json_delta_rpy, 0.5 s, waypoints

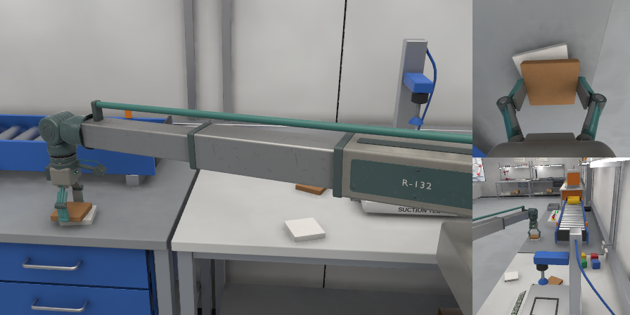R 992 -363 27, 0 0 -100, 1 100 0, 79. Camera 461 701 625, 9 -92 -38, -100 -9 0

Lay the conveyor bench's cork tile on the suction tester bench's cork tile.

{"arm": {"position": {"x": -12.5, "y": -4.1, "z": 35.2}, "grip": 0.73}}
